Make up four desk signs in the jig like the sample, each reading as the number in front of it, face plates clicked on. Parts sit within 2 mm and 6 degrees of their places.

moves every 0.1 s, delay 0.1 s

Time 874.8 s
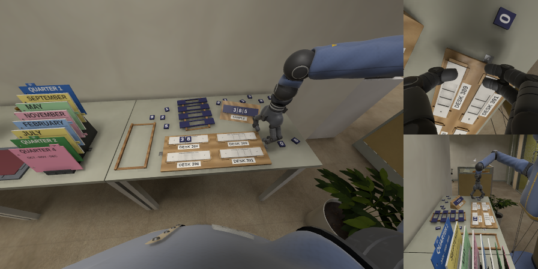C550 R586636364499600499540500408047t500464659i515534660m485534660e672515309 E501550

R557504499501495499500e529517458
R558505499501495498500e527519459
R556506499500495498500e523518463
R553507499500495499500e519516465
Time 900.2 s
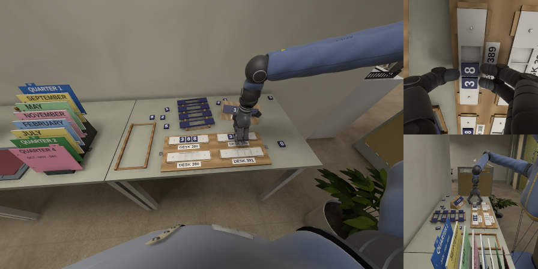C550 R550640369500600500503500400041t500466659i515530660m485530660e645514338 E501550

R495461516500506500500
R493459526500506499500e491477499
R491462536500506499500e479465502
R489467543500506500500e476467504
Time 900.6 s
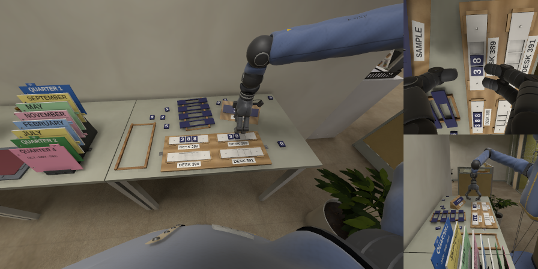C550 R548624378500600500495500400047t500464658i515534660m485534660e640502337 E501550

R488475547500506500500e475481510
R489481549500506500500e474493515
R489486551501506499500e472498518
R488490552501506499500e471501519
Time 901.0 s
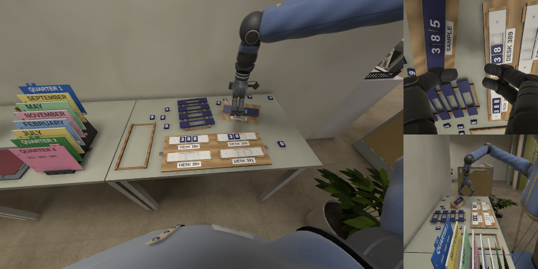C550 R544615395500600499487499401047t500464658i515534660m485534660e632497341 E501550

R487494552501506500500e470504520
R487498552501506500500e467506521
R487502552501506500500e466510522
R487507552502506500500e464513523
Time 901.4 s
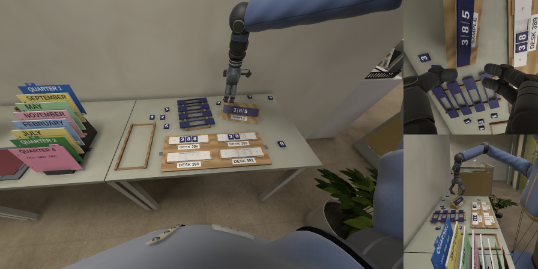C550 R539613417500600498478498402047t500464658i515534660m485534660e619497349 E501550

R488512551502506499500
R488518549502506499500
R489526545502505500500
R491534538501504500500
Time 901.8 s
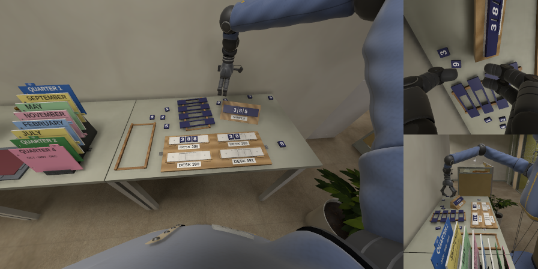C550 R535618439500600498470498405047t500464658i515534660m485534660e603503358 E501550

R494541524501503500500
R497543511
R500539502
R500531499
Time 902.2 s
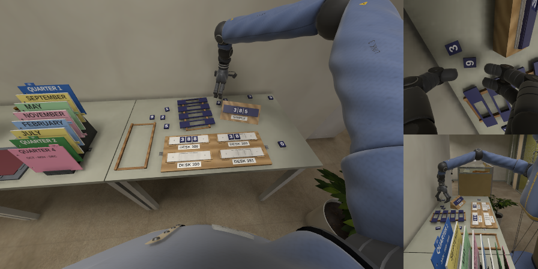C550 R532636450500600498466498406047t500464658i515534660m485534660e593517365 E501550

R499521498
R499513499
R499506499
hold
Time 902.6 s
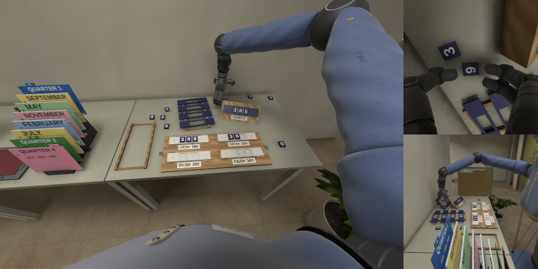C550 R532644450500600499466499406047t500464658i515534660m485534660e593522366 E501550

hold
hold
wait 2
R500498498
hold
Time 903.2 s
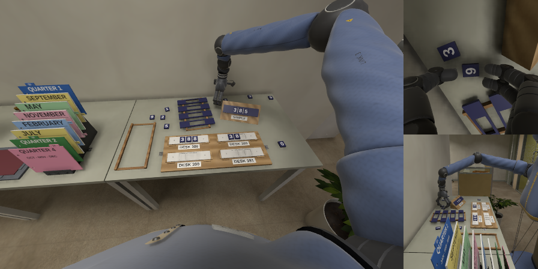C550 R532644450500600499466499406047t500464658i515534660m485534660e594522366 E501550

hold
hold
R497502499500494500500
R495506499500489500500
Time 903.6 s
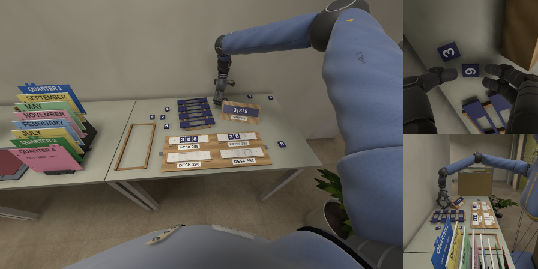C550 R532645450499600499469499405047t500464658i515534660m485534660e594522366 E501550

R496508499500491499500
R498507499
hold
R499500499
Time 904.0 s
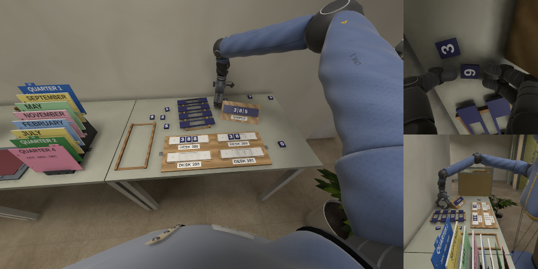C550 R531648450500600499476499403047t500464658i515534660m485534660e592523367 E501550

hold
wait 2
Rt500503500i500496500m500496500
Rt500504500i500495500m500495500
Ri500495500m500495500
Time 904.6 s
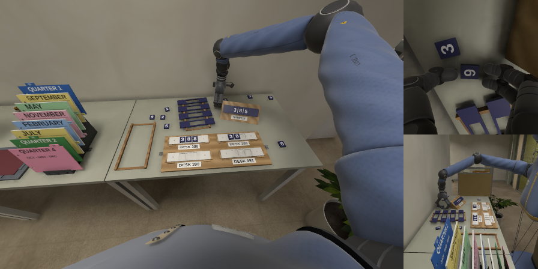C550 R531648450500600499476499403042t500467658i515531660m485531660e592523367 E501550

Rt500506500i500495500m500495500
Ri500495500m500495500
Rt500504500i500495500m500495500
Rt500503500i500495500m500495500
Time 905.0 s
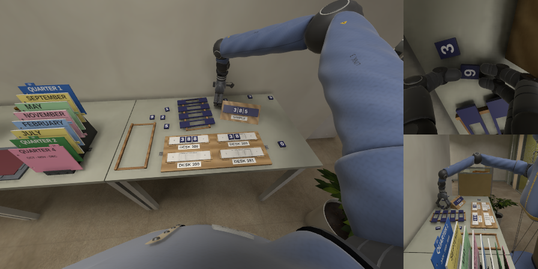C550 R531648450500600499476499403031t500472659i515526660m485526660e592523367 E501550

Rt500503500i500495500m500495500
Rt500499500i500499500m500499500
Rt500501498i500499499m500499499
Rt500503497i500498498m500498498
Rt500505497i500497498m500497498
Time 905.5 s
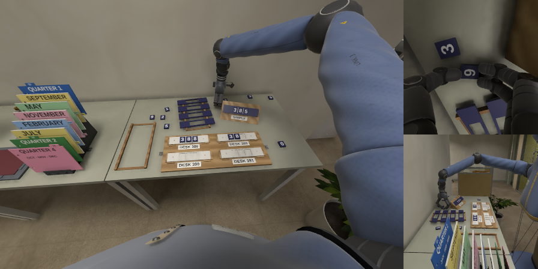C550 R531648450500600499476499403029t500472659i515523660m485523660e592523367 E501550

R500498499t500506498i500495499m500496499
R500492499
R499485499
R499473499i500495498m500495498
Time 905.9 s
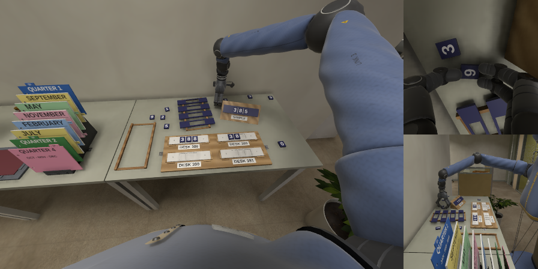C550 R531646450500600499476499403029t500472659i515523661m485524660e592521367 E501550

R499464498
R501454493500499500500
R503450486500497500500
R509455473500496500500
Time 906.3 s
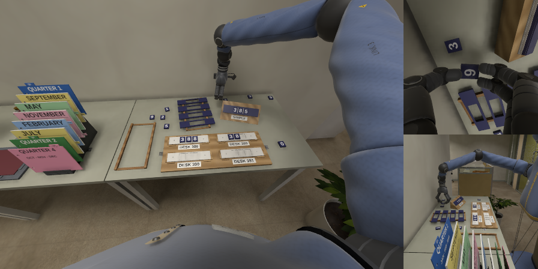C550 R532628447500600500478500402029t500472659i515523661m485523660e596511363 E501550

R512464461500495500500
R516474452499494500500e538480479
R517480448499494500500e539482477
R517486446499494500500e539487477
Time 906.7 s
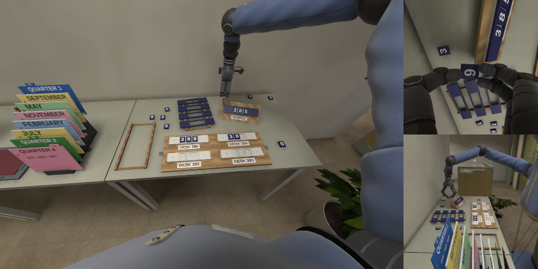C550 R538617430500600501486501401029t500472659i515523661m485523660e612501354 E501550

R517490446499494500500e538492478
R517494445499494500500e538496477
R517497445498494500500e536498477
R517500444498494500500e535500477
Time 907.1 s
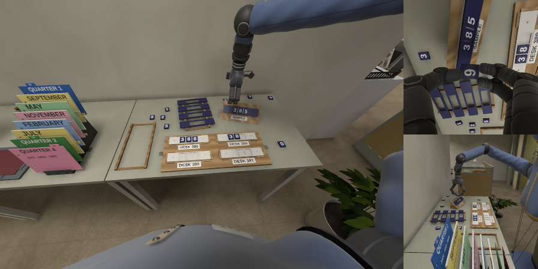C550 R546614407500600501494501400029t500472659i515523661m485523660e629497343 E501550

R517502445499494500500e534502477
R517506445499494500500e532505478
R517510446499495500500e530508479
R516515448498495500500
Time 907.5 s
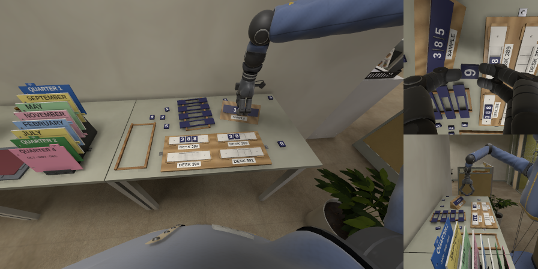C550 R552616388500600501502501400029t500472659i515523661m485523660e640498335 E501550

R515522452499496500500
R511532464
R506539478499499500500e509523502
R502539490
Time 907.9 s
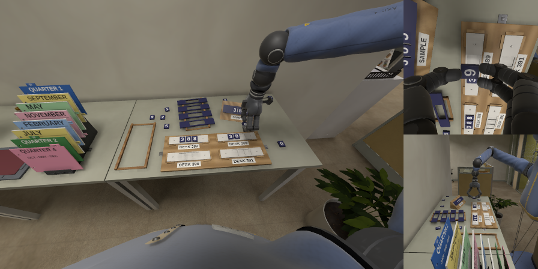C550 R558629371500600500507500400029t500472659i515523661m485523660e651506330 E501550

R499532496
R499522498
R499513498
R499505499
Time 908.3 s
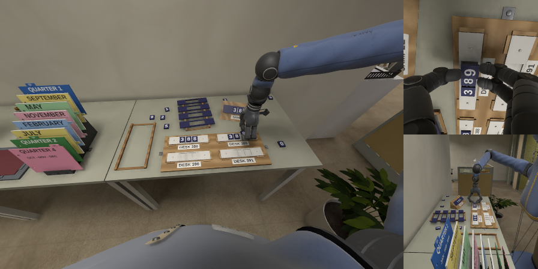C550 R558640369500600500507500400029t500472659i515523661m485523660e651512332 E501550

hold
hold
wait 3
R499499500
hold
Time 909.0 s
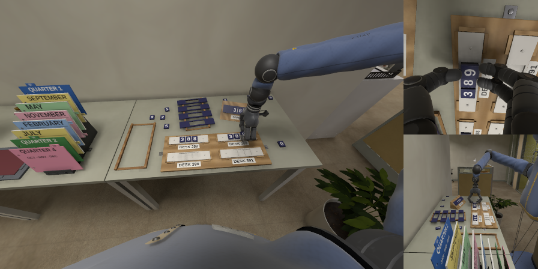C550 R558641370500600500507500400029t500472659i515523661m485523660e651513333 E501550

hold
hold
R498502499
R498506500
R499507500
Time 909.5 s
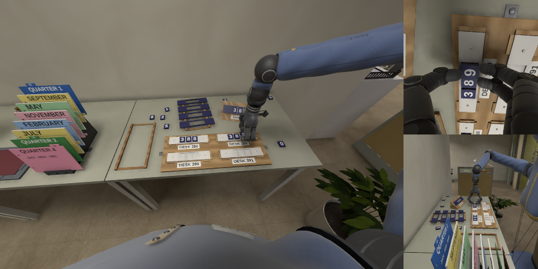C550 R558642370500600500507500400029t500472659i515523661m485523660e650514334 E501550

R499505500
R499502499
R499501499
hold
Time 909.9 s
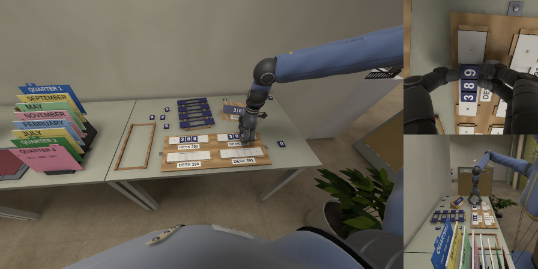C550 R558644370500600500507500400029t500472659i515523660m485523660e650515334 E501550

hold
R499499499t500504499i500496499m500496499
R499498499t500501500i500499500m500499500
R499497499t500499500i500501500m500501500
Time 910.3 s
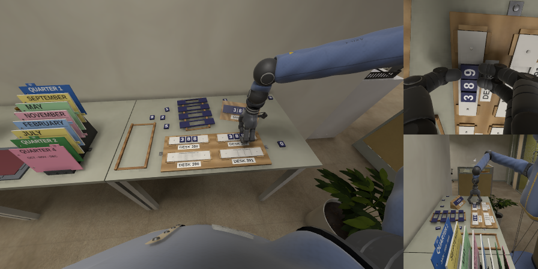C550 R558644370500600500507500400029t500472659i515523660m485523660e650515334 E501550

R499495499t500498500i500503500m500503500
R499491500t500496500i500504500m500504500e499494498
R499486502t500492500i500510500m500510500
R498479509501500500500t500494500
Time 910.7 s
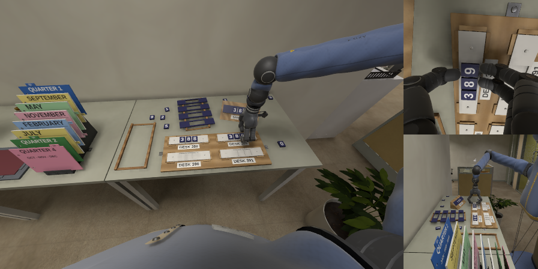C550 R558641370500600500507500400038t500467659i515528661m485528660e650512333 E501550

R496475519502500500500
R494473532
R492474542501500499500e484486509
R491478548501500499500e479488513
